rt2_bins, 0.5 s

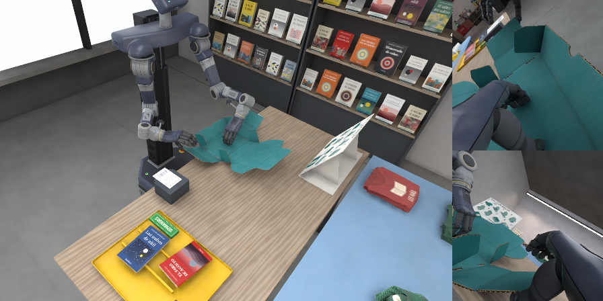R 457 -259 99, 67 34 -66, 59 29 75, 75, tips 15 1 124, 21 91 125, 4 91 125, -12 91 122, -27 93 108. L 509 15 17, 1 0 -100, -5 100 0, 69, tips 15 -4 125, 21 -88 126, 4 -89 125, -12 -92 122, -28 -93 108. Base. Camera 1273 -1070 1088, -44 61 -66, 77 63 7

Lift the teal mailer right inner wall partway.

0 140 189 174 112 158 127 64 128 129 128 128 128 128 128 128 128 128 128 128 128 128 128 128 128 128 128 128 128 66 128 128 128 128 128 128 128 128 128 128 128 128 128 128 128 128 128 128
